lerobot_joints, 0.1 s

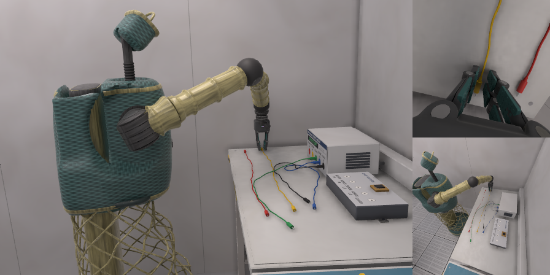R joints 113 -14 55 73 -53 -62 -10, 707 334 879, -1 0 -100, -99 17 1, 21. Torso joints 597. Base. Camera 110 -1640 1441, 14 96 -24, 99 -16 -5
{"j1.pos": 112.6, "j2.pos": -14.1, "j3.pos": 55.3, "j4.pos": 73.2, "j5.pos": -52.6, "j6.pos": -62.2, "j7.pos": -9.8, "grip.pos": 18, "t1.pos": 596.6, "forward.pos": 0.0, "left.pos": 0.0, "turn_left.pos": 0.0}

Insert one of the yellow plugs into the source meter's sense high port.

{"j1.pos": 112.4, "j2.pos": -14.1, "j3.pos": 55.0, "j4.pos": 73.2, "j5.pos": -52.7, "j6.pos": -61.9, "j7.pos": -9.8, "grip.pos": 18, "t1.pos": 596.6, "forward.pos": 0.0, "left.pos": 0.0, "turn_left.pos": 0.0}
